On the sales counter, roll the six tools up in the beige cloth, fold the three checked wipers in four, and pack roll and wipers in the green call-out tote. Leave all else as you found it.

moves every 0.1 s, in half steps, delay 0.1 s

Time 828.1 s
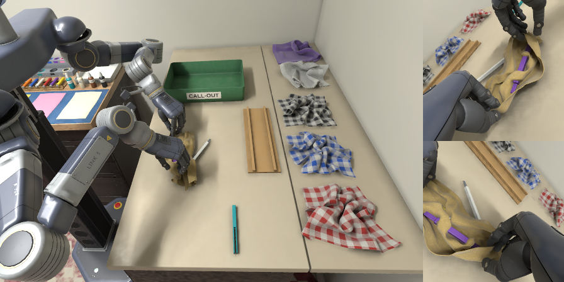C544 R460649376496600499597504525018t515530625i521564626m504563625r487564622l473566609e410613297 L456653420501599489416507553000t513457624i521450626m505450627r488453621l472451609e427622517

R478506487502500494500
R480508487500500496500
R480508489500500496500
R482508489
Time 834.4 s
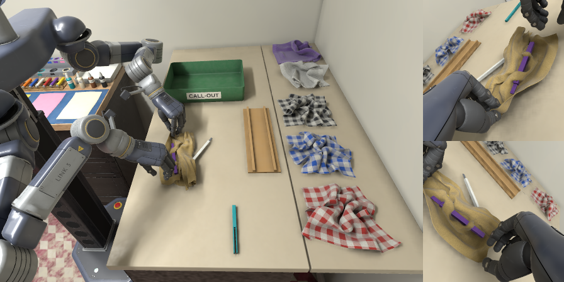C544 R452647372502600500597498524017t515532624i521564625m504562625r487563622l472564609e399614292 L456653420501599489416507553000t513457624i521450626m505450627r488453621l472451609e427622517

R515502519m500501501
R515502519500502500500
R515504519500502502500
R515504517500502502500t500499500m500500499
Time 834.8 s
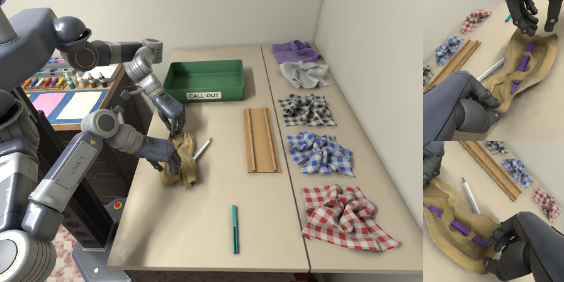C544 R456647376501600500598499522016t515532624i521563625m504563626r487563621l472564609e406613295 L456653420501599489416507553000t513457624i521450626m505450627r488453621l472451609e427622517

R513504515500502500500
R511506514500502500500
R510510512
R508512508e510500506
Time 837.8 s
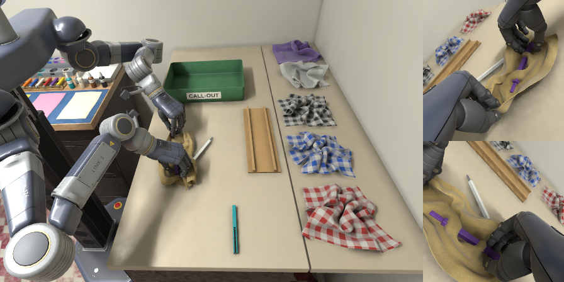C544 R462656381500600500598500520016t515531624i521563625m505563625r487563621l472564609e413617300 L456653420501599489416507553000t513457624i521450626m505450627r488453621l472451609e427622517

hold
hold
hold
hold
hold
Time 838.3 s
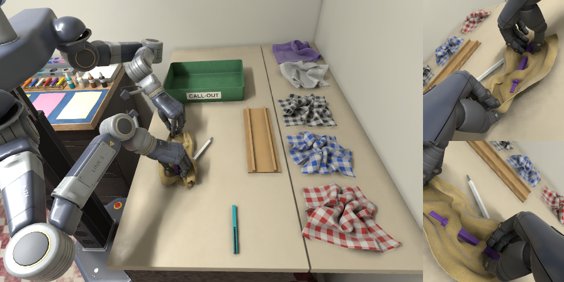C544 R462656381500600500598500520016t515531624i521563625m504562625r487563621l472564609e413617300 L456653420501599489416507553000t513457624i521450626m505450627r488453621l472451609e427622517

hold
hold
hold
hold
hold
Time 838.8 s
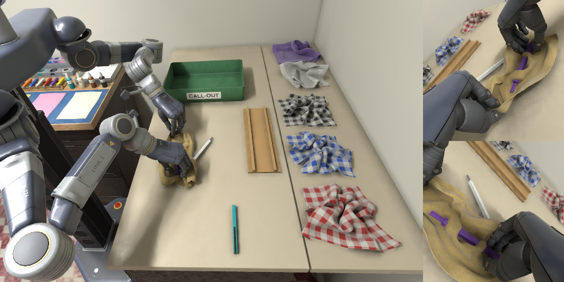C544 R462656381500600500598500520016t515531624i521563625m504562625r487563621l472564609e413617300 L456653420501599489416507553000t513457624i521450626m505450627r488453621l472451609e427622517

hold
hold
hold
hold
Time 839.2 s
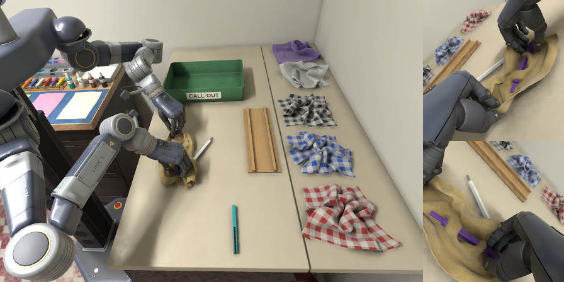C544 R462656381500600500598500520016t515531624i521563625m504562625r487563621l472564609e413617300 L456653420501599489416507553000t513457624i521450626m505450627r488453621l472451609e427622517

hold
hold
hold
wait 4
R498500500
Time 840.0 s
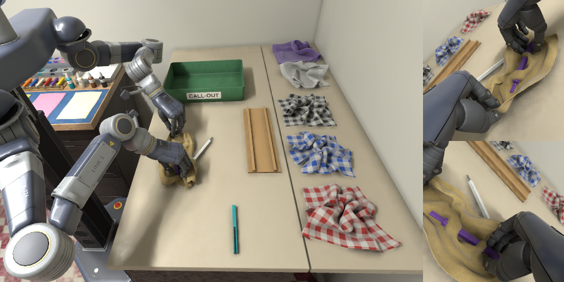C544 R462656381500600500598500520016t515531624i521563625m504562625r487563621l472564609e413617300 L456653420501599489416507553000t513457624i521450626m505450627r488453621l472451609e427622517

hold
R498502500
hold
hold
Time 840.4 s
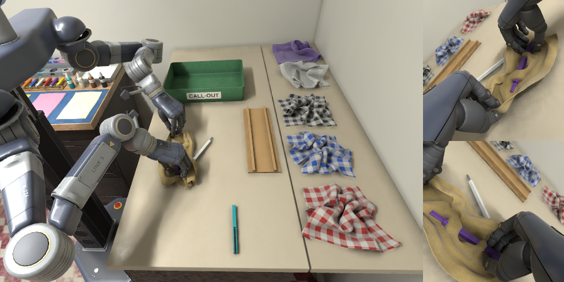C544 R461657381500600500598500520016t515531624i521563625m504562625r487563621l472564609e413617300 L456653420501599489416507553000t513457624i521450626m505450627r488453621l472451609e427622517

R498500498
Rm501500500
R498502500i499499500
hold
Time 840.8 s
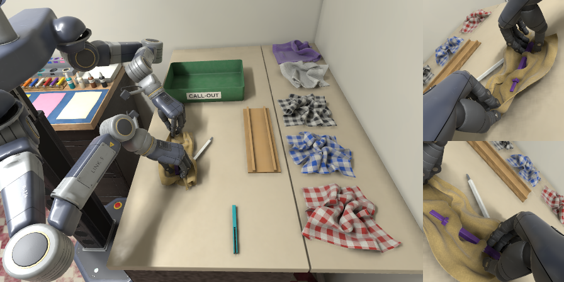C544 R462657381500600500598500520016t515531624i521563625m504562625r487563621l472564609e412617300 L456653420501599489416507553000t513457624i521450626m505450627r488453621l472451609e427622517

hold
hold
Rt500501500i500499500m499499500r500499500l500499500
Rt500505500i501495500m499495500r500495500l500495500
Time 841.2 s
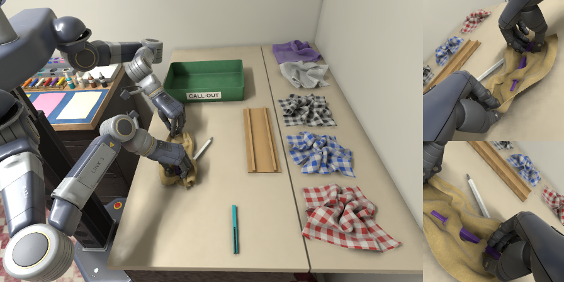C544 R462657381500600500598500520016t515532624i520562625m505562625r487563621l472564609e412618300 L456653420501599489416507553000t513457624i521450626m505450627r488453621l472451609e427622517

hold
Rt500505500i500495500m500495500r500495500l500494500
Rt500499500i500494500m500499500r500495500l500494500
Rt501506498i500496499m500498499r500494500l500494500
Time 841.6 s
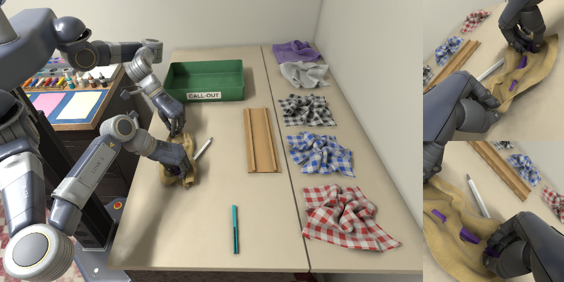C544 R462657381500600500598500520009t515534625i521558626m504558626r487557622l472558609e412618300 L456653420501599489416507553000t513457624i521450626m505450627r488453621l472451609e427622517

Rt502517495i499491497m501495498r500494500
Rt503527490i499487494m501492497
Rt503527489i499486494
hold
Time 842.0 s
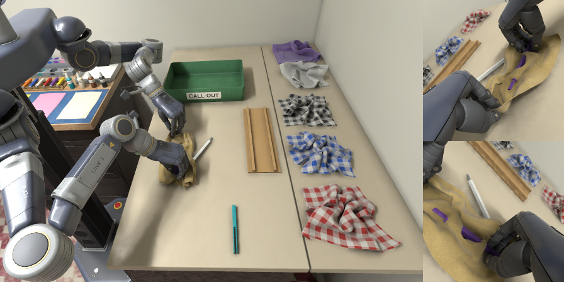C544 R462657381500600500598500520005t515537624i521557626m504558626r487551622l472553609e412618300 L456653420501599489416507553000t513457624i521450626m505450627r488453621l472451609e427622517

Rm500491496l501499500
hold
hold
hold
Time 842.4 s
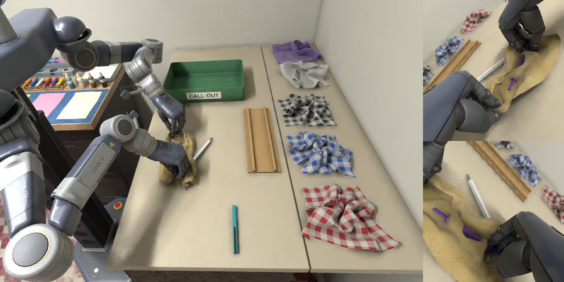C544 R462657381500600500598500520004t515539623i522557626m504558626r487551622l473553609e412618300 L456653420501599489416507553000t513457624i521450626m505450627r488453621l472451609e427622517

hold
Rr500499500
hold
hold
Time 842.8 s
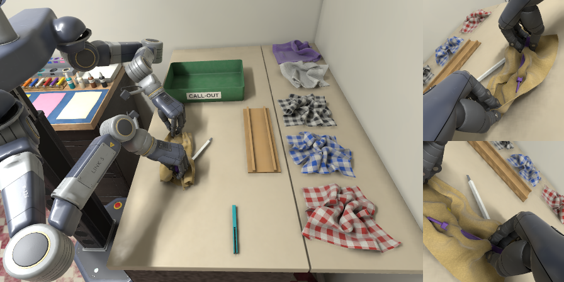C544 R462657381500600500598500520000t515544622i522555625m504553624r487551622l473552609e412618300 L456653420501599489416507553000t513457624i521450626m505450627r488453621l472451609e427622517

Ri498487495
R498498500t504525487i498483493m500494497
R498496500t504529483i498481491m501493496
R498494500t505530483
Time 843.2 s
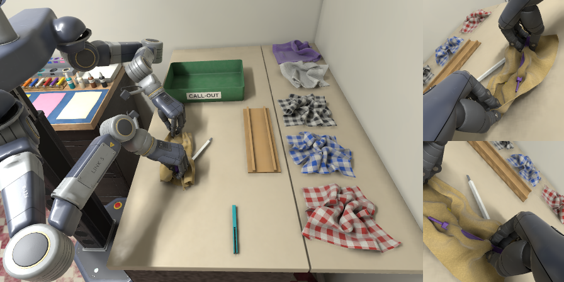C544 R462657381500600500598500520000t515544622i521555625m504552624r487550622l473552609e412618300 L456653420501599489416507553000t513457624i521450626m505450627r488453621l472451609e427622517

R498492500i498480490m501492496l500499500
R498490500i496480491
R498488500
R498488500r500499500
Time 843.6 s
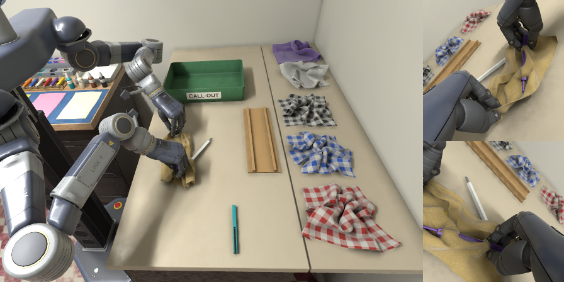C544 R462655380500600500598500520000t515546621i524555625m505553624r487550622l473552609e413617300 L456653420501599489416507553000t513457624i521450626m505450627r488453621l472451609e427622517

R500488500m500491496
R500488498
R498488496l500499500
R498490494t505529483i496479490e498488496
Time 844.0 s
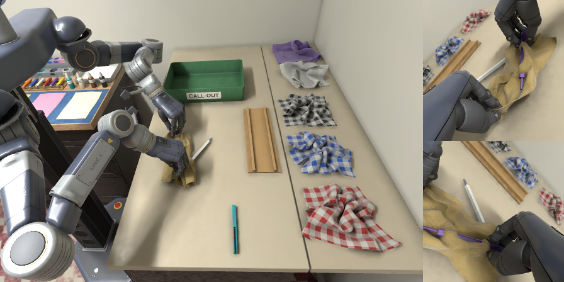C544 R462652380500600500598500520000t515546621i524555625m504552624r487549622l473551609e413615300 L456653420501599489416507553000t513457624i521450626m505450627r488453621l472451609e427622517

R500492492
R500492492m501492496
R500492490i498478490r500499500
R500494490
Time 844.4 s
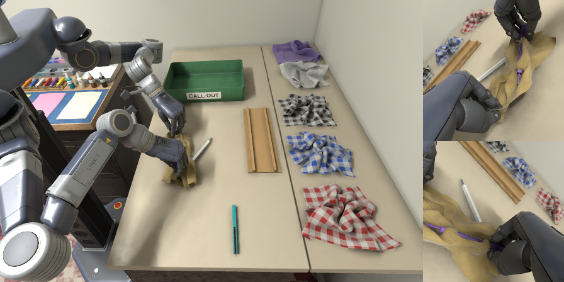C544 R462651379500600500598500520000t514547621i521555625m504552624r487549622l473551609e412614299 L456653420501599489416507553000t513457624i521450626m505450627r488453621l472451609e427622517

R498494490
R498494490
R500494490
R500494490
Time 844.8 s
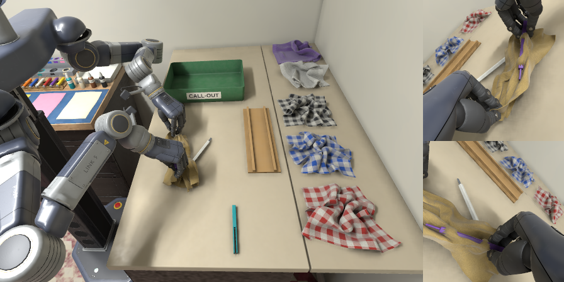C544 R462650376500600500598500520000t514547621i521555626m504552624r487548622l473551609e410614298 L456653420501599489416507553000t513457624i521450626m505450627r488453621l472451609e428622517

R500494492
R500494494
R498496494
hold
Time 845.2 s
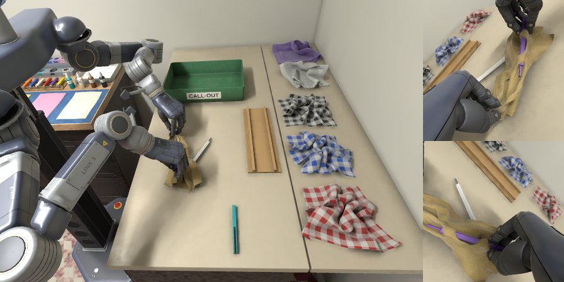C544 R463649375500600500598500520000t514547621i521556626m504552624r487548622l473551609e409613297 L456653420501599489416507553000t513457624i521450626m505450627r488453621l472451609e428622517

hold
hold
hold
hold
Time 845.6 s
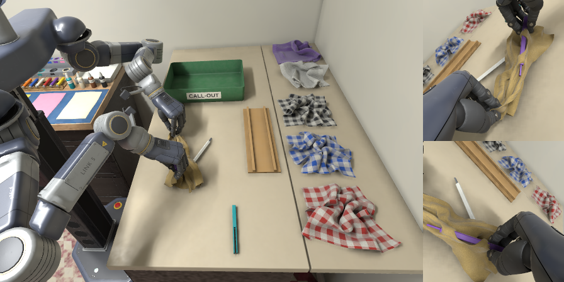C544 R463649374500600501598500520000t514547621i521556626m504552624r487548622l473551609e408613296 L456653420501599489416507553000t513457624i522450626m505450627r488453621l472451609e428622517

hold
hold
hold
hold
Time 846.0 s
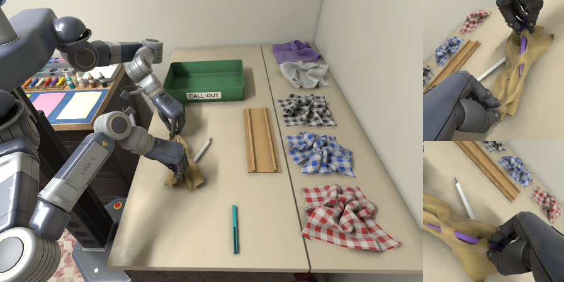C544 R463649374500600501598500520000t514547621i521556626m504552624r487548622l473551609e408613296 L456653420501599489416507553000t513457624i522450626m505450627r488453621l472451609e428622517

hold
hold
hold
hold
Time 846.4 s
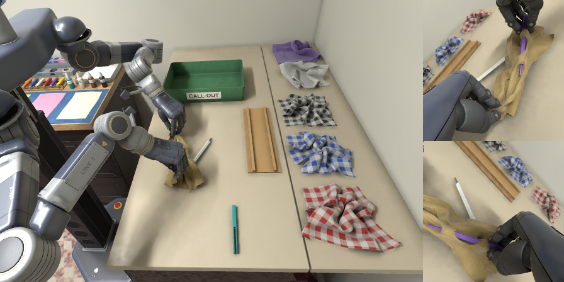C544 R463649374500600501598500520000t515547621i521556626m504552624r487548622l473551609e408613296 L456653420501599489416507553000t513457624i522450626m505450627r488453621l472451609e428622517

hold
hold
hold
hold
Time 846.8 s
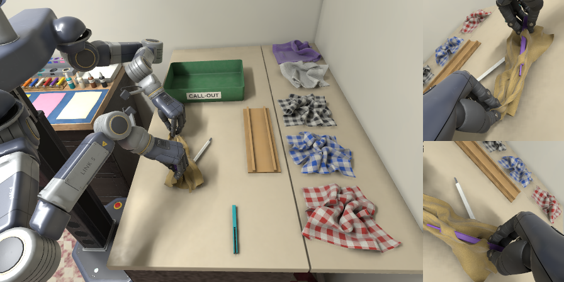C544 R463649374500600501598500520000t515547621i521556626m504552624r487548622l473551609e408613296 L456653420501599489416507553000t513457624i522450626m505450627r488453621l472451609e428622517

Rm501491495
hold
hold
hold
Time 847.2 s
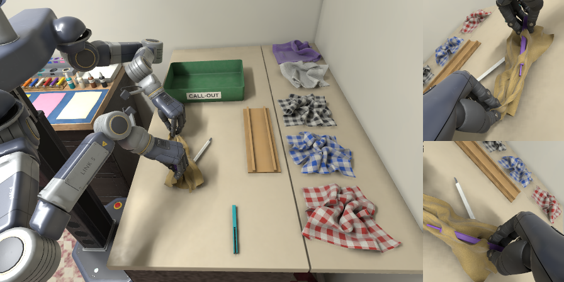C544 R463649374500600501598500520000t515547621i521556626m504552624r487548622l473551609e408613296 L456653420501599489416507553000t513457624i522450626m505450627r488453621l472451609e428622517

hold
hold
hold
hold
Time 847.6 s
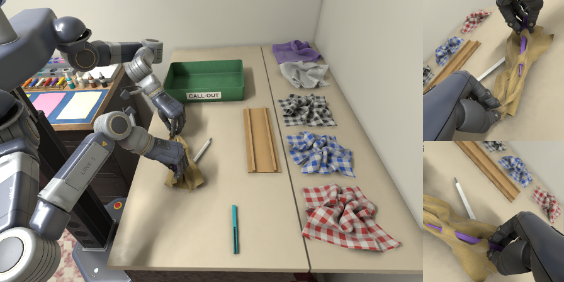C544 R463649374500600501598500520000t515547621i521556626m504552624r487548622l473551609e408613296 L456653420501599489416507553000t513457624i522450626m505450627r488453621l472451609e428622517

hold
hold
hold
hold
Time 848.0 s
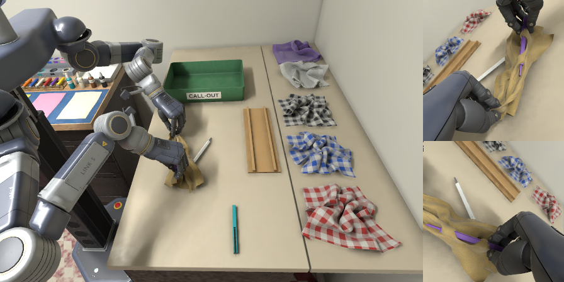C544 R463649374500600501598500520000t515547621i521556626m504552624r487548622l473551609e408613296 L456653420501599489416507553000t513457624i522450626m505450627r488453621l472451609e428622517

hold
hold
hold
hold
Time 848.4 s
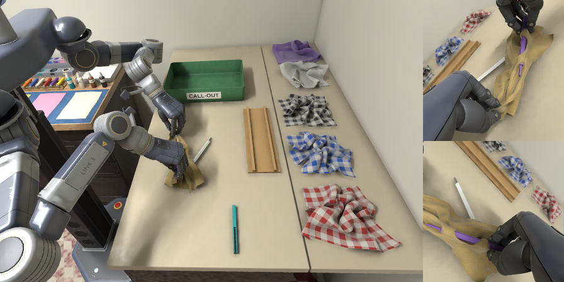C544 R463649374500600500598500520000t515547621i521556626m504552624r487548622l473551609e408613296 L456653420501599489416507553000t513457624i522450626m505450627r488453621l472451609e428622517

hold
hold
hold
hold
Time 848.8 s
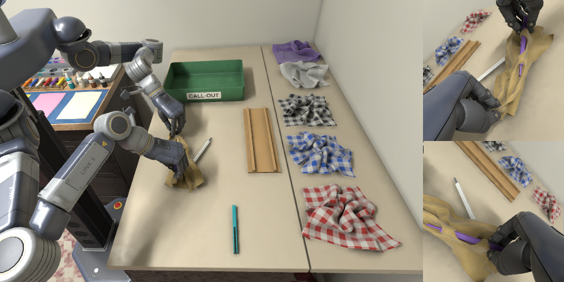C544 R463649374500600501598500520000t515547621i521556626m504552624r487548622l473551609e408613296 L456653420501599489416507553000t513457624i522450626m505450627r488453621l472451609e428622517

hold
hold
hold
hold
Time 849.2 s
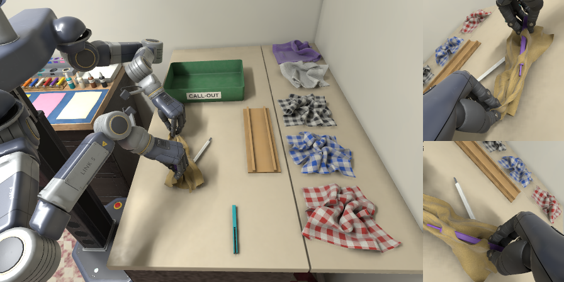C544 R463649374500600501598500520000t515547621i521556626m504552624r487548622l473551609e408613296 L456653420501599489416507553000t513457624i522450626m505450627r488453621l472451609e428622517

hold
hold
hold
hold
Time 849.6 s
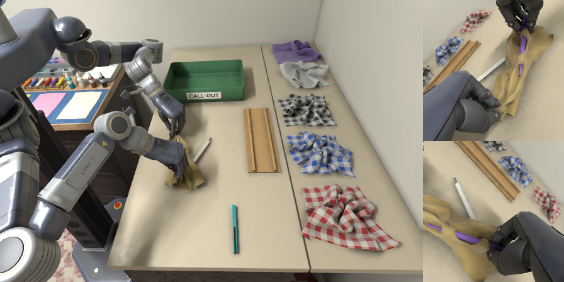C544 R463649374500600501598500520000t515547621i521556626m504552624r487548622l473551609e408613296 L456653420501599489416507553000t513457624i522450626m505450627r488453621l472451609e428622517

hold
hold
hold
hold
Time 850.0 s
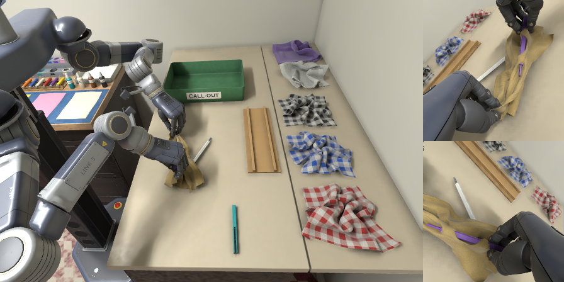C544 R463649374500600501598500520000t515547621i521556626m504552624r487548622l473551609e408613296 L456653420501599489416507553000t513457624i522450626m505450627r488453621l472451609e428622517

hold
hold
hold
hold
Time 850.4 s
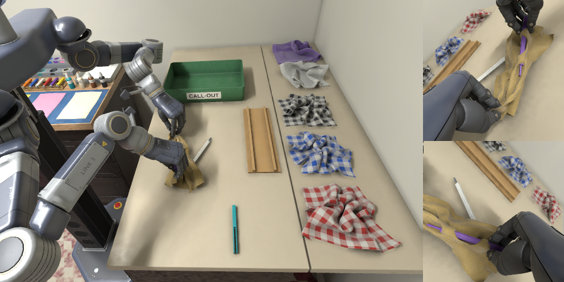C544 R463649374500600501598500520000t515547621i521556626m504552624r487548622l473551609e408613296 L456653420501599489416507553000t513457624i522450626m505450627r488453621l472451609e428622517

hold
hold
R500498496
R500498494
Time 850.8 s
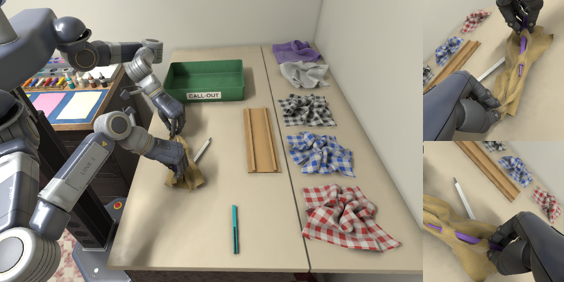C544 R463649374500600501598500520000t515547621i521556626m504552624r487548622l473551609e408613296 L456653420501599489416507553000t513457624i522450626m505450627r488453621l472451609e428622517

R498496492
R498496490
R498496490
R500496490 Lm501515492
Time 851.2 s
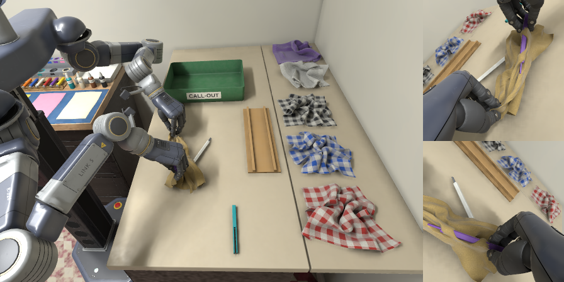C544 R463648373500600501598500521000t515547621i522556626m504552624r487548622l473551609e407613296 L456653420501599488416507553000t513457623i522450626m505450627r488453621l472451609e428622517

R500496488
R500496488
R498496490
R500496488
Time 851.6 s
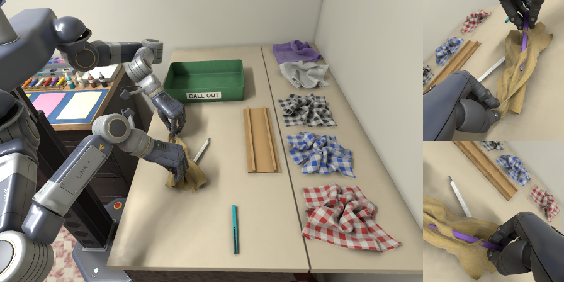C544 R463648371500600501598500521000t515547621i522556626m504552624r487548622l473551609e405613295 L456653419501599488416507553000t513457623i522450626m503451627r488453621l472451609e428622517

R500496488
R501494486
R501494486
R500496488
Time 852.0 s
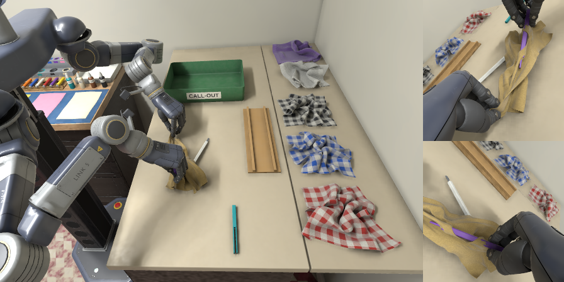C544 R463647370500600501598500521000t515548621i522557626m505548622r487548622l473551609e404613294 L456653419501599488416507553000t513456623i522449626m502451627r488453621l472451609e428622516

R498498500500500500500m500496498 L498500500500500500500
R500500502
Rl500499500
Ri498476489
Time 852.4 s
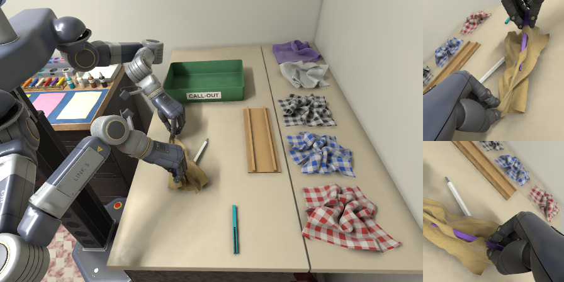C544 R463647370500600501598500521000t516548621i522557626m504547622r487548622l473551609e404613294 L456653419501599488416508553000t514456623i522448626m502451627r488453621l472451609e428623516

hold
hold
hold
R500500498498502500500
hold
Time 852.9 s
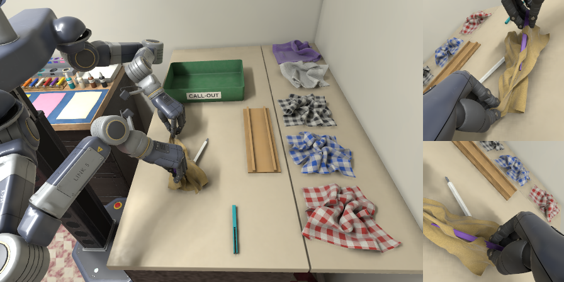C544 R463647370500600501598500521000t515548621i521557626m504547622r487548622l473550609e404613294 L456653419501599488416508553000t514456623i522448626m502451627r488453621l472451609e428623516

R498498496
R498498496
hold
hold
hold
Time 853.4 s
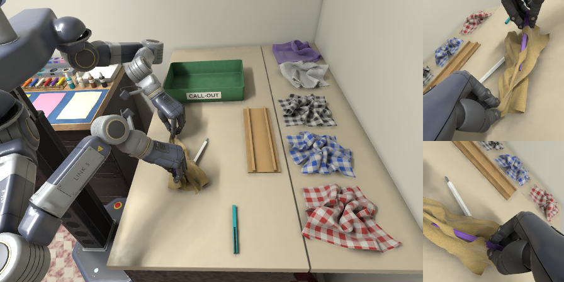C544 R463647370500600501598500521000t515548621i521557626m504547622r487548622l473550609e404613294 L456653419501599488416508553000t514456623i522448626m502451627r488453621l472451609e428623516

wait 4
R500500498
R500500500
R500500502
R500498504
